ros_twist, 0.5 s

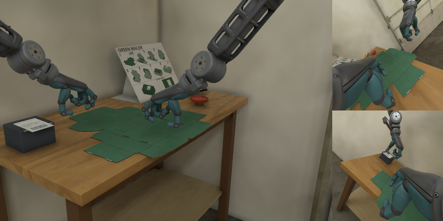R -63 -172 113, 6 12 -99, 47 87 13, 25, tips 16 19 106, 16 74 108, 6 44 74, -10 40 66. L 14 70 130, 8 -11 -99, -55 82 -14, 24, tips 16 -19 106, 17 -74 107, 6 -44 74, -10 -40 66. Base. Camera -893 -111 419, 95 -9 -30, -9 -100 1

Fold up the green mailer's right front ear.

right_twist: {linear: {x: 0.000, y: 0.000, z: 0.000}, angular: {x: 0.00, y: 0.00, z: 0.00}}
right_gripper: {position: 0.024}
right_thumb: {thumb_x: 0.000, thumb_y: 0.000, thumb_z: 0.000}
right_index: {index_x: 0.000, index_y: 0.000, index_z: 0.000}
right_middle: {middle_x: 0.000, middle_y: 0.000, middle_z: 0.000}
right_ring: {ring_x: 0.000, ring_y: 0.000, ring_z: 0.000}
left_twist: {linear: {x: 0.000, y: 0.000, z: 0.000}, angular: {x: 0.00, y: 0.00, z: 0.00}}
left_gripper: {position: 0.024}
left_thumb: {thumb_x: 0.000, thumb_y: 0.000, thumb_z: 0.000}
left_index: {index_x: 0.000, index_y: 0.000, index_z: 0.000}
left_middle: {middle_x: 0.000, middle_y: 0.000, middle_z: 0.000}
left_ring: {ring_x: 0.000, ring_y: 0.000, ring_z: 0.000}
cmd_vel: {linear: {x: 0.161, y: -0.131}, angular: {z: 0.638}}
